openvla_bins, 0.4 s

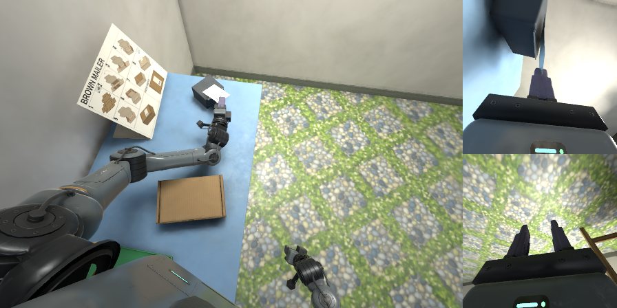R 275 439 794, 6 20 98, -93 -34 13, 44. L -43 -248 813, 5 -87 49, 0 -49 -87, 0. Base. Camera 1566, 0 -36 -93

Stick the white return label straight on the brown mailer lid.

128 128 128 128 128 128 119 144 131 88 128 128 128 0 128 128 128
